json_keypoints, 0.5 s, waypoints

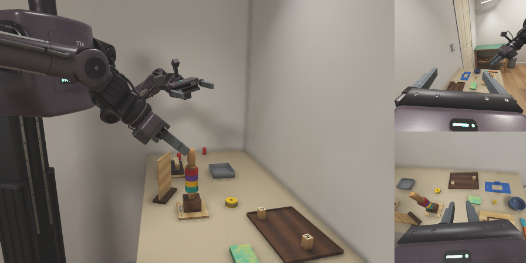R 496 -104 289, 61 42 -67, 57 -82 0, 27. L 452 217 398, 70 -71 -7, -70 -67 -24, 110. Base. Camera 690 -700 475, -24 94 -23, 97 25 0
{"right": {"points": [422.9, -154.3, 368.8, 483.0, -84.3, 288.5, 509.6, -122.8, 288.5]}, "left": {"points": [367.6, 302.7, 407.1, 405.8, 173.9, 383.0, 497.3, 260.9, 413.9]}, "base": [0.0, 0.0, 0.000]}

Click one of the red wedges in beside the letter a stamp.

{"right": {"points": [422.7, -154.2, 368.8, 482.8, -84.3, 288.5, 509.4, -122.8, 288.6]}, "left": {"points": [365.9, 334.8, 392.3, 419.9, 216.1, 366.1, 494.3, 299.7, 392.5]}, "base": [0.0, -0.1, 0.001]}
